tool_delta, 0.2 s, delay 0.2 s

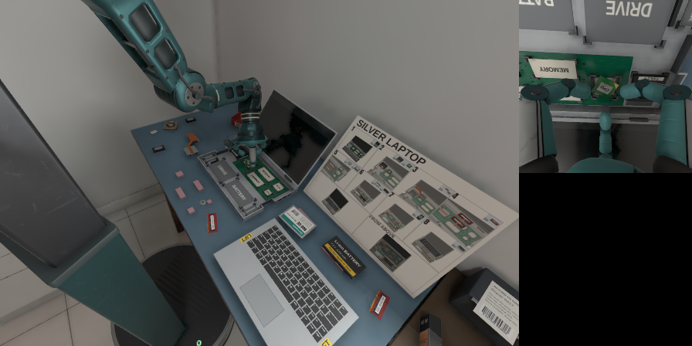R 14 589 636, 5 100 4, -14 -3 99, 47, tips 0 -32 136, 28 16 136, -27 16 137. Base. Camera 1419, 6 72 69, 100 -8 0

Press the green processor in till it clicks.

R508496503501503459501t500500500i500501500m500500500 B500500500
